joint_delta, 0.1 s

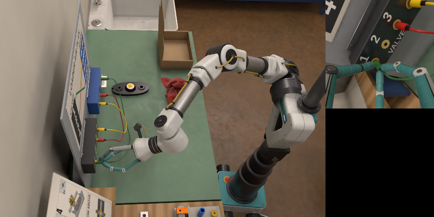R joints 123 -14 -118 59 -103 54 79, 758 256 257, 84 11 -53, -53 -7 -85, 10, tips 0 -17 200, 8 4 200, -6 4 200. Torso joints 348. Camera 590 759 1314, -3 -59 -81, -100 -6 7

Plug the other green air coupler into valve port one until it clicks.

R500500499500499500501496t500500500i498501498m503502497
